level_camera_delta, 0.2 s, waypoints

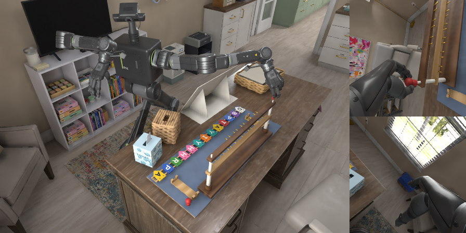R -371 689 1101, 0 100 0, -43 0 -90, 96, tips 15 -12 123, 21 106 124, 4 106 125, -13 107 122, -28 104 102. L 531 753 1143, 40 91 10, -12 -6 99, 20, tips 15 -30 124, 23 -64 126, 6 -66 125, -10 -42 56, -22 -42 51. Base. Camera 1838, -1 62 78, 100 1 0

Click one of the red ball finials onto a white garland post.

R500500500500500500500 L500500501500500500486t501488497i499507498m500506498r500500500l501501501 B500500500
